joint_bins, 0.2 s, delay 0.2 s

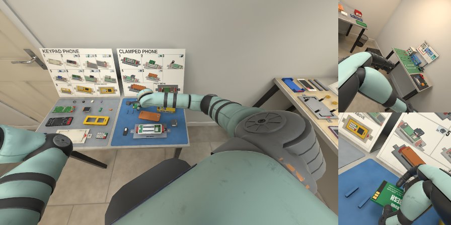R joints 43 34 -53 92 39 -77 113, 549 -104 906, 14 34 -93, 93 -37 1, 26, tips 13 13 91, 13 66 92, 5 38 52. L joints 67 -2 38 133 72 100 -132, 354 491 1366, 74 66 -17, 68 -70 21, 81, tips 13 10 103, 18 -89 104, 3 -89 105. Torso joints 339. Base. Head -31 53. Camera 78 -38 1459, 48 -31 -82, -51 -86 2

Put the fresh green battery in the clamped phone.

130 137 123 130 139 150 98 35 128 130 127 128 126 127 128 128 128 128 128 128 128 128 128 128 255 128 128 128 128 128 128 128 128 128 128 128 128 128 128 128
